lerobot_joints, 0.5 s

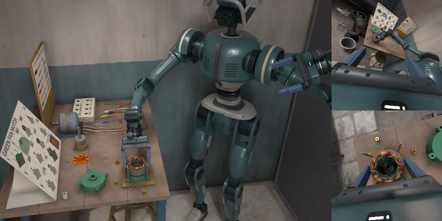R joints 49 22 -50 71 -126 66 -13, 611 -106 70, 34 35 -87, 71 -70 -1, 92. L joints 14 75 37 107 -47 90 -2, 348 343 505, 39 -81 -43, -72 -56 40, 110. Torso joints 496. Base. Camera 1396 633 973, -69 -51 -51, -60 80 0
{"right_j1.pos": 49.3, "right_j2.pos": 22.2, "right_j3.pos": -50.0, "right_j4.pos": 71.1, "right_j5.pos": -125.5, "right_j6.pos": 66.3, "right_j7.pos": -12.9, "right_grip.pos": 84, "left_j1.pos": 13.6, "left_j2.pos": 74.7, "left_j3.pos": 37.2, "left_j4.pos": 107.0, "left_j5.pos": -47.1, "left_j6.pos": 90.2, "left_j7.pos": -2.0, "left_grip.pos": 100, "t1.pos": 495.7, "forward.pos": 0.0, "left.pos": 0.0, "turn_left.pos": 0.0}

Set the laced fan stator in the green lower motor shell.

{"right_j1.pos": 49.4, "right_j2.pos": 22.7, "right_j3.pos": -49.8, "right_j4.pos": 72.3, "right_j5.pos": -125.5, "right_j6.pos": 66.6, "right_j7.pos": -12.4, "right_grip.pos": 74, "left_j1.pos": 13.5, "left_j2.pos": 74.3, "left_j3.pos": 37.6, "left_j4.pos": 107.1, "left_j5.pos": -47.3, "left_j6.pos": 90.5, "left_j7.pos": -1.8, "left_grip.pos": 100, "t1.pos": 496.4, "forward.pos": 0.0, "left.pos": 0.2, "turn_left.pos": 0.0}
